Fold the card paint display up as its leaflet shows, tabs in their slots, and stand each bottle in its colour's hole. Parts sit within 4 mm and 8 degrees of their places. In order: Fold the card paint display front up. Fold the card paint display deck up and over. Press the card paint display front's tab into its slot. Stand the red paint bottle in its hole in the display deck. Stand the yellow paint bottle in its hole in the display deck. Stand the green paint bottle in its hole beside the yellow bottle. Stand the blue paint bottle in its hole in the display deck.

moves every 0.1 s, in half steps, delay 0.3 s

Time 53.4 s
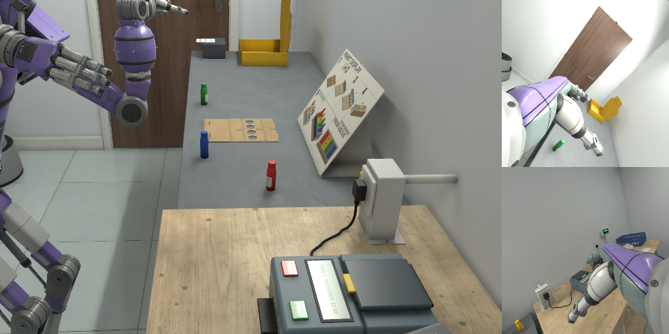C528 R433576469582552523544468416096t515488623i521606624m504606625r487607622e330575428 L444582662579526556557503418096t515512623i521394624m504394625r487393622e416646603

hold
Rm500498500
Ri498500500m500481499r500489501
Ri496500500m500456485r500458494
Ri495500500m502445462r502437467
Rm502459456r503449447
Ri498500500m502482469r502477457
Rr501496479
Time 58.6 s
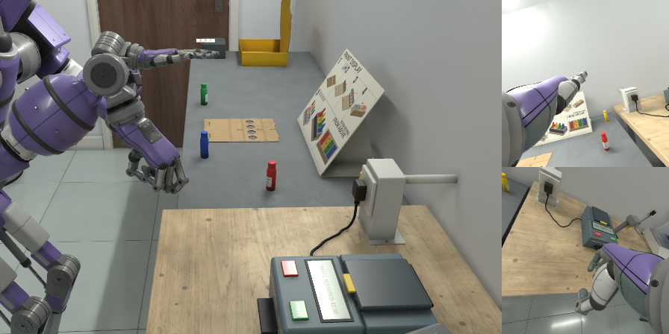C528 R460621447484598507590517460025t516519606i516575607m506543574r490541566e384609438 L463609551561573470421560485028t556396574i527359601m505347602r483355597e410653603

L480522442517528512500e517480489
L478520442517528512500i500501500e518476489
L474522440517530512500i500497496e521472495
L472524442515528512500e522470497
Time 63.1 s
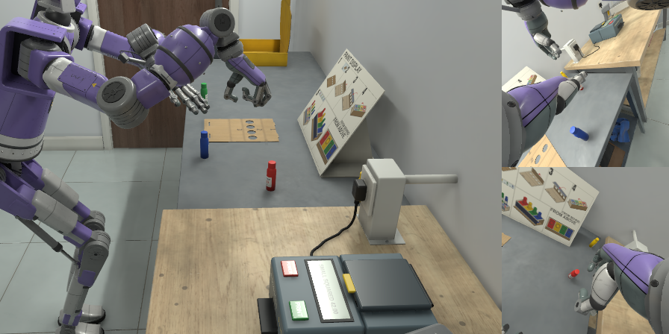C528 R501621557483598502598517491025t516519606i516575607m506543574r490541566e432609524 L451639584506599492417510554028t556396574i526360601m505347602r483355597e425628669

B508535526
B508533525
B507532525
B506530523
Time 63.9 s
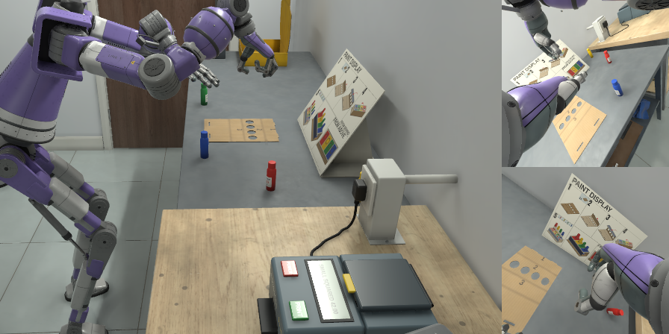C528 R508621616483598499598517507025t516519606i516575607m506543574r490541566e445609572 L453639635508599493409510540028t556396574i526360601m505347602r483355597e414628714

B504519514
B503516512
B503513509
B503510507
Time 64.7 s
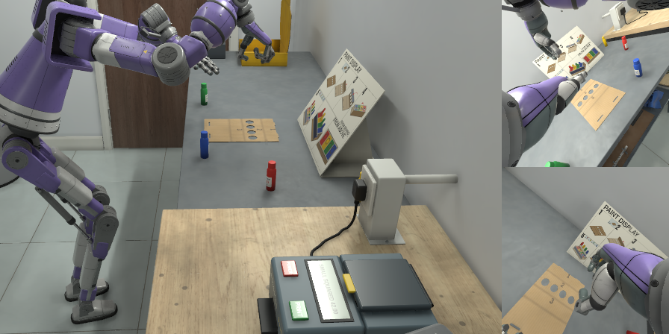C528 R507621647483598498597517516025t516519606i516575607m506543574r490541566e448609598 L452639661508599494406510532028t556396574i526360601m505347602r483355597e405628737

hold
hold
hold
R500502500 L500502500
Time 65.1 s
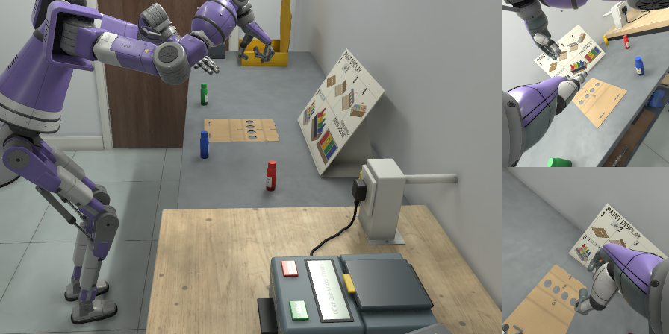C528 R507621649483598498597517516025t516519606i516575607m506543574r490541566e448609599 L451639663508599494406510532028t556396574i526360601m505347602r483355597e405628738

R500514500e500504494 L500514500e499528491
R500530500499500502500e500512487 L500530500499500502500e498556482
R500544500e502524488 L500540500e498570480
R502550501e500534487 L500548500e496572482
R500548500e499536489 L500550500e497568484
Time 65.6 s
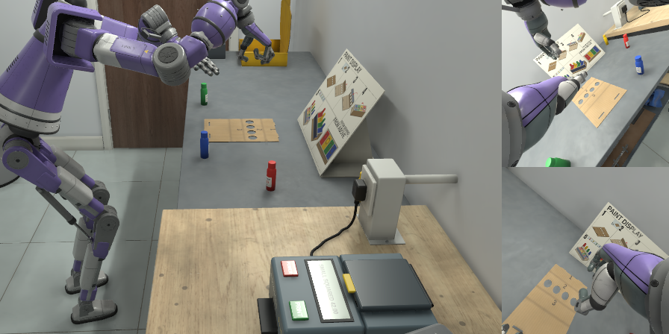C528 R507624649482598497597518516025t516519606i516575607m506543574r490541566e448610599 L451641663508599494406510531028t556396574i526360601m505347602r483355597e404631737

R500536500e503532492 L501538498e501556485
R500540500e502536494 L500538500e501556485
R500540500e502536494 L500540500e498556487
R500534500e502532494 L500536500e499550489
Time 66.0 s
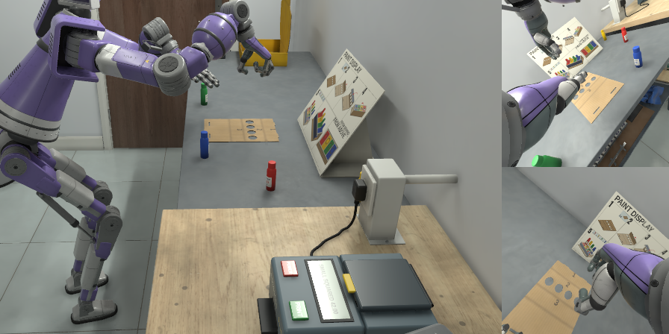C528 R507634649482598497597518516025t516519606i516575607m506543574r490541566e448616596 L451652663507600493406509532028t556396574i526360601m505347602r483355597e404646734

R500534500e502534494 L500536500e500552487
R500536500e502536494 L500538500e500554483
R500530500e503534497 L500532500501500498500e500552481
R500516500501500498500e503522497 L500518500e501542479
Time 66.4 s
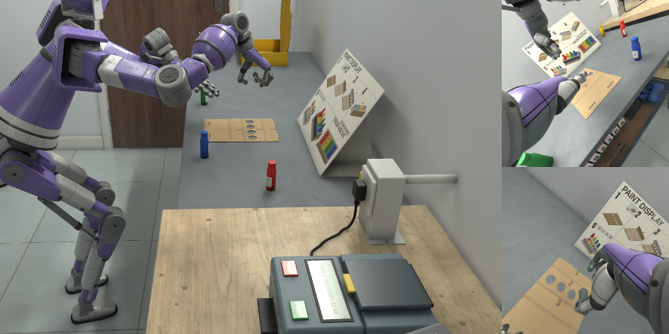C528 R507643649482598497597518516025t516519606i516575607m506543574r490541566e449624595 L451660663507600493406509531028t556396574i526360601m505347602r483355597e404658731

Le500520483
hold
hold
hold
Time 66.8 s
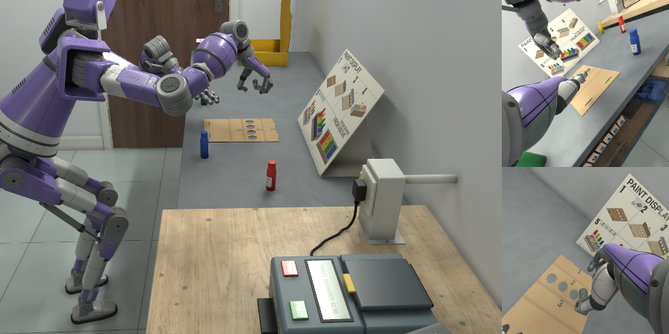C528 R507648649483599498597517516025t516519606i516575607m506543574r490541566e450631594 L451666663508599493406510532028t556396574i526360601m505347602r483355597e404669727

hold
R513522498499500504500 L505528474e506490508
R527544496499500508500 L509554448e513478513
R534554495499500510500 L512564441e518472510
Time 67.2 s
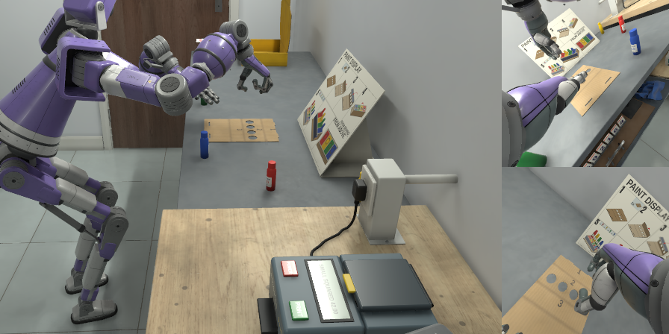C528 R507648649483599498597517516025t516519606i516575607m506543574r490541566e449630594 L451665663508599494406510532028t556396574i526360601m505347602r483355597e403670726

R534552495497500508500 L509562444500500500500e518470504
R530550498497500508500 L505554460e511476504
R530550498499500508500 L502548477e506484508
R531550496499500508500 L499542491e504488514
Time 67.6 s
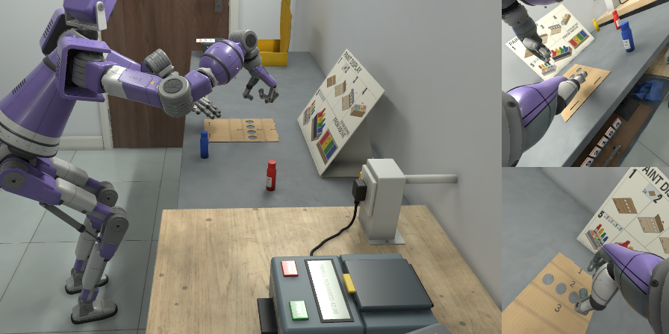C528 R513657648477597497596523516025t516519606i516575607m506543574r490541566e451633596 L453677652508600494406509532028t556396574i526359601m505347602r483355597e406666728

R531552496497502508500 L499538497e504488518
R533550497497502508500 L497538501e504488518
R531548496497500508500 L497542503i500502502m500503503e504488514
R520532496 L497536503i501500499e502492507
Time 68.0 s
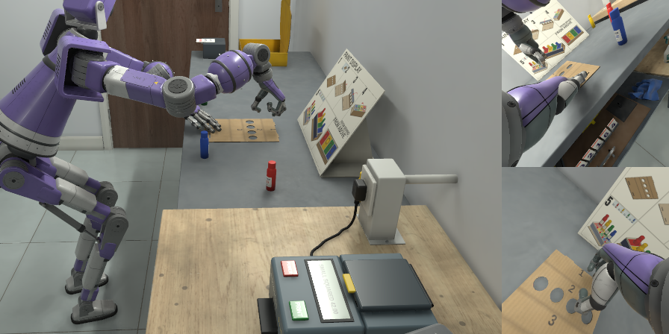C528 R518666647471596496594529516025t516519606i516575607m506543574r490541566e452635602 L454685648509599494406510532029t556396574i526359600m505345601r483355597e408661729

R509512499500500500500 L499530502i501503503m500505506r499502503
Li501504504r499505506
Li501504504m500506508r500506507
Li501505504m500507509r500505506
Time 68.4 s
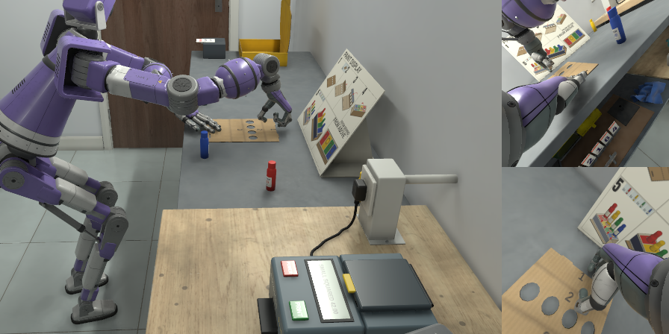C528 R524676647466594494593534515025t516519606i516575607m506543574r490541566e454636609 L454689648515599492407517531033t556396574i526354594m504341595r483351592e409659733

Lm500508510r500507508
Li502504502m500508511r500507509
Li502504503m500509512r500508510
Li502504504m500510513
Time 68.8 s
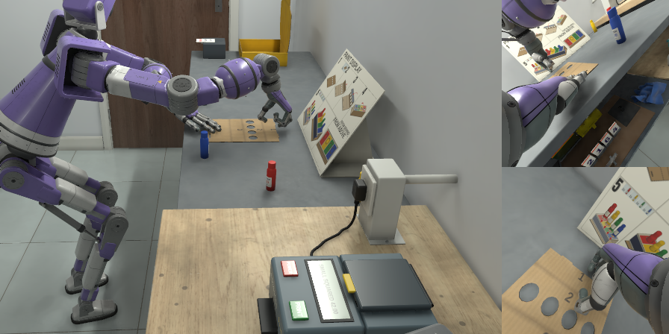C528 R524676647466594494593534515025t516519606i516575607m506543574r490541566e454636609 L454689648515598492407517531034t556396574i526354593m504341595r482351592e408659733

Li501504505m500512514r499508510
Li501504505m500513514r499509510
R505504498 Li501504505m500513515r499508510
Li500504505m500514515r499508510
Li500504505m500515516r499509510
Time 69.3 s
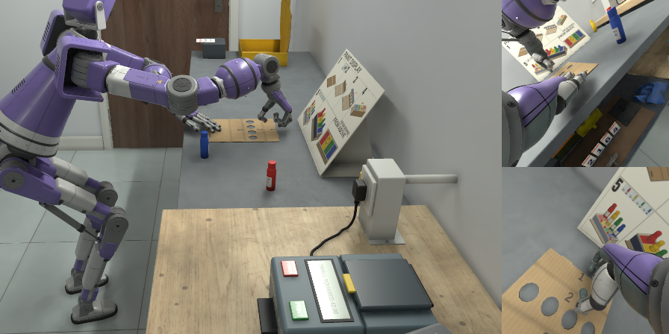C528 R524676647466594494593534515025t516519606i516575607m506543574r490541566e454636609 L454689648516598492407518531033t556396574i527355593m504342596r482352593e408659733

Li500504506
Lm500517517r500509510
R502506501 Lm500518517
R500512500 Li500505505m500518518
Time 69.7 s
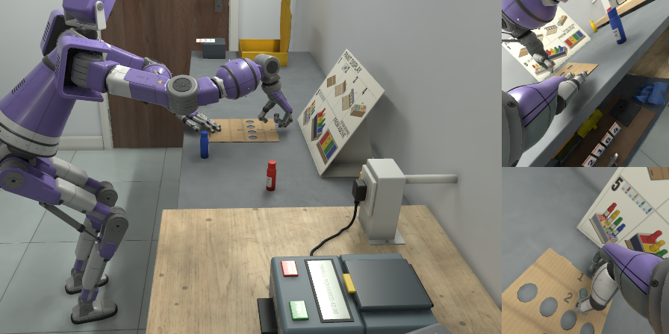C528 R524676646466594494593534515025t516519606i516575607m506543574r490541566e454636609 L454689647516598492407518531032t556396574i527356595m504343597r482353595e409659733

R500518500 Lm500518517r500509509
R500518500 Lm500518517
R498514499 Lm500519518r500509509
R494508498 Li501503504r500511510
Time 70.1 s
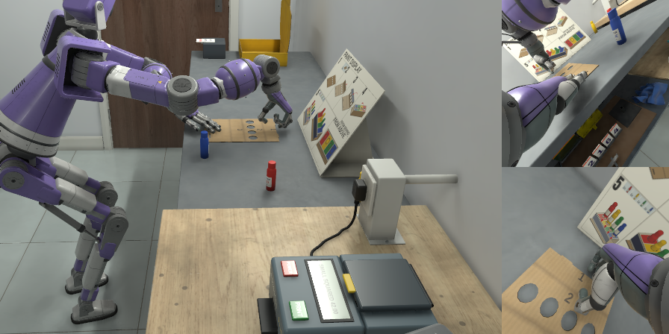C528 R524677647466594494593534515025t516519606i516575607m506543574r490541566e454637609 L454688647517598492407518531031t556396574i527356596m504344598r482354596e409659733

R490506499 Lm501519518
R488506498 L495530502506500519500i500504505m501520518r500511511
R490506499i500500501 Lm501520519r500510510
Ri500498501
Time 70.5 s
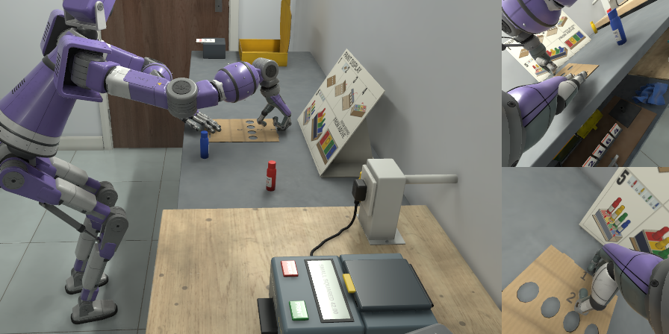C528 R523679647467594494593534515025t516519606i516575607m506543574r490541566e454638607 L454688647517598492407519531030t556396574i527357596m504344599r482354596e409659733

R496506499 Lm501521519r501512511
R498502499498498506500i500496500 Lm501522520
R498500499i501495500 L494530504r501512512
R498500499500500506500i501494500 Lm501522520r501512512
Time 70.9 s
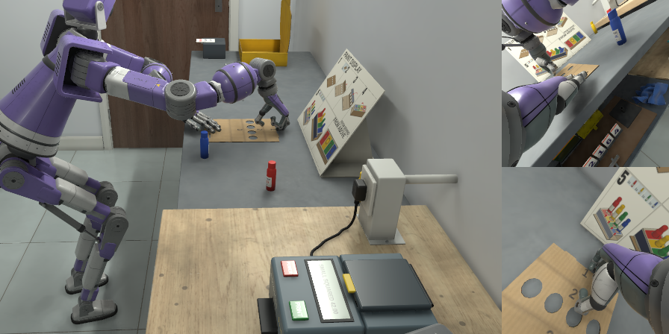C528 R522679647467594495593533515026t516519606i516577607m506543574r490541566e453639605 L454688647517598492407519532030t556396574i527357597m504345599r482355597e409658733

R498498499 Li500503504m501523520
R498496499499500504500i501492499 Lr500511511
R500492500497500508500 Li500503503
R501486498497500514500i501491498 Li500502503m501523520
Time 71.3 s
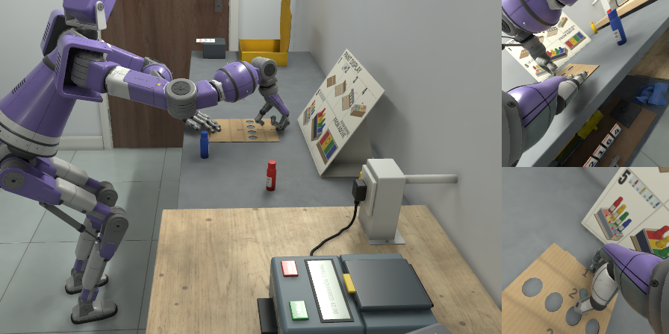C528 R521678646465593494592536515027t516519606i516578608m506543574r490541566e454638607 L454688647517598492407519532030t556396574i527357598m504345600r482355598e409658733

R498482499497500516500i501491498 Lm501523520
R498480499497500516500i501491497 Lm500524520r500510510
R496480499497500514500 Li500501500
R496482501497498514500 Li499501501
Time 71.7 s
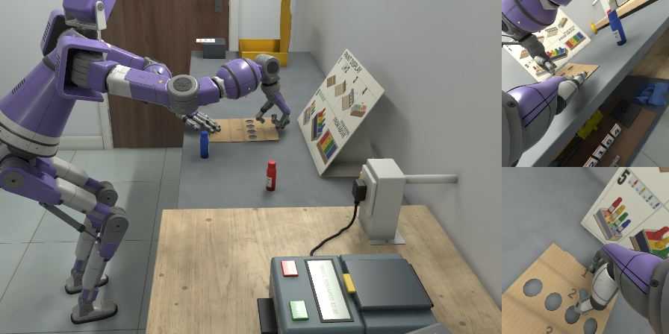C528 R522676646460591494590541515026t516519606i516577609m506543574r490541566e455636610 L454688647518598492407519532029t556396574i527357598m505346601r482356598e409658733

R494482500498498512500 Li499500500r500509509
R492478499499500510500i501493499 Li499501501r500509508
R490478499
R487476500499498504500 Lr500508508
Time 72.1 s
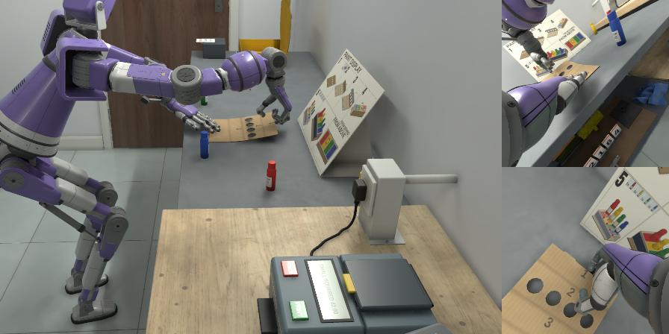C528 R521671646451587492586550514025t516519606i516574607m506543574r490541566e457630618 L454688647518598492407520532029t556396574i527358598m505347602r483356599e409658733

R485476499 Li499501500m500523520
R482476498500500500500i500494500 Lr500508507
R477478498502500494500 Li499500500r500507507
R473482497501498490500i500495501 Li500502502
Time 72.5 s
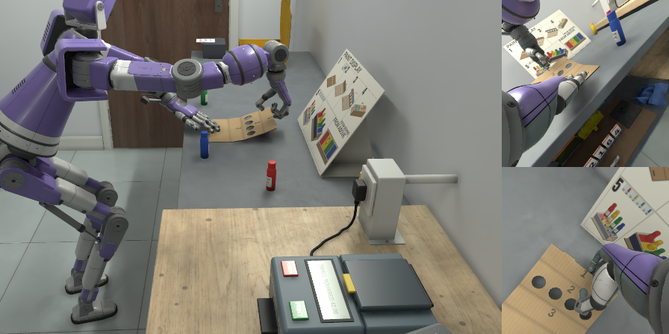C528 R520665646448585491584553513024t516519606i517573606m506543574r490541566e457627620 L454688647518598492407520532029t556396574i527358598m505347602r483357599e409658733

R475488498501498492500i500496501 Lm500523520
Li500501502r499507507
Ri500497501 Li500501502m500523519
Ri500497502 Li500501501
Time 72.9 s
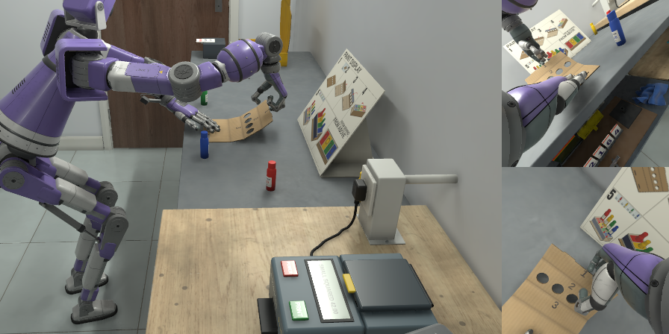C528 R516659646453588492587548514024t516519606i517573606m506543574r490541566e456628611 L454688647518598492407520532029t556396574i526358597m505346601r483356598e408659733

Li500499500m499523519r499506507
Ri500497502 Lm499524520r499506506
Ri500497501
Lr499507507
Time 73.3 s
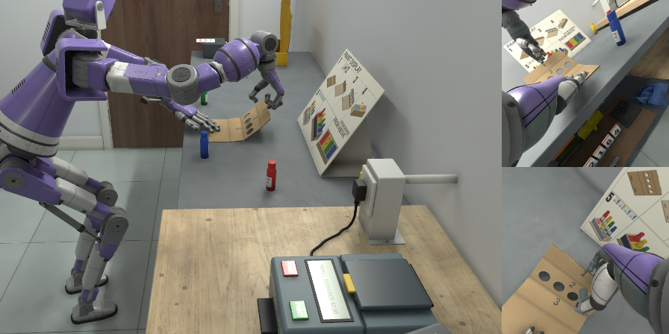C528 R515658646455589492588546514024t516519606i517573607m506543574r490541566e455628609 L454688647518598492407520532029t556396574i526358598m505346601r483356598e408659733

Ri500497500 Li500501501r499506506
R501516498501500496500t499495502i499503502 Lm499525520
R509530499502500488500t499493505i499507507
R517540500502500482500i499508508 Li500500499
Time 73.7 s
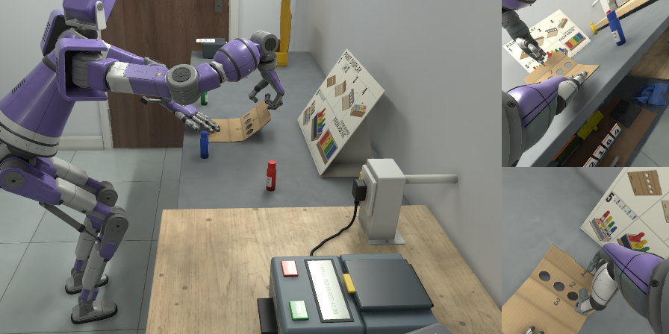C528 R515658646455589492588546514025t516519606i516574608m506543574r490541566e455628609 L454688647518598492407520532030t556396574i527356597m504346601r482356598e408659733

R523540502502498482500i499505504 Li500499499r499505505
R525538502503498484500t500498502i500501499 Li501500499m500525521
R525542502503500484500
R518544502503500486500 Li500501500m500526521
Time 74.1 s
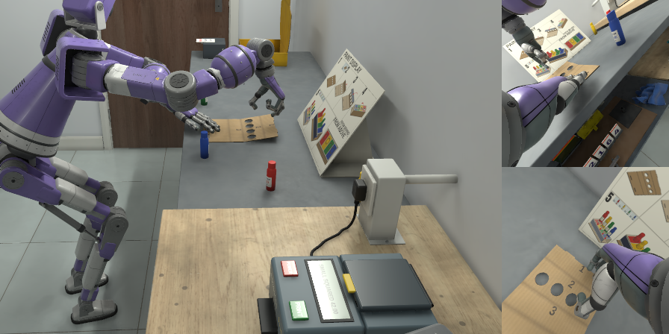C528 R517664646464593494592536515035t515513611i515582615m506543574r490541566e454632605 L454688647518598492407520532030t556396574i526357597m504346601r482356598e408659733

R512544502503500491500
R502536501503500492500
R492520499 Li500500501m500527522
R486510497501500496500
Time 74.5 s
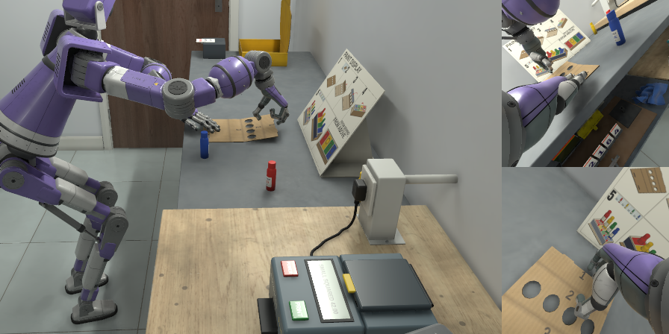C528 R522673647474597495595526516037t515511612i515582614m506543574r490541566e452637602 L454688647518598492407519532030t556396574i527357596m504346601r482355598e408659733

R486504497501500496500 Lr500505505
R488506498501502490500
R494508500502502482500 Lm500527522
R496510499504500476500 Lm500528522
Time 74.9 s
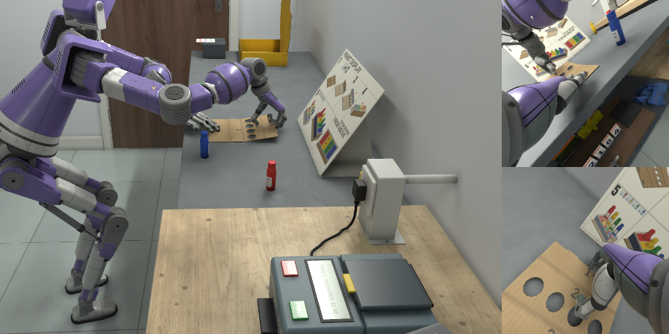C528 R519677646478598496596522516037t515511612i515582614m506543574r490541566e450639598 L454688647518598492407519532030t556396574i527356597m504346601r482356598e408659733

R496508499505500474500
R496508499505500474500 Lr499505506
R496508499505498479500
R496510499505498480500i500498499 Lm499527522r499505505
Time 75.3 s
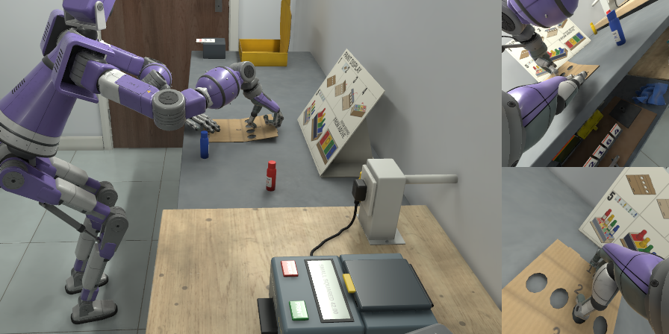C528 R518678647493600498598507516037t516511612i515583614m506543574r490541566e446641591 L454688647518598492407519532030t556396574i527356597m505346601r483356598e408659733

R496510499503500480500t500499502 Lr499505505
R496512499503500478500t500498502
R494510498505500472500t500497503i501495499
R492510497506500470500
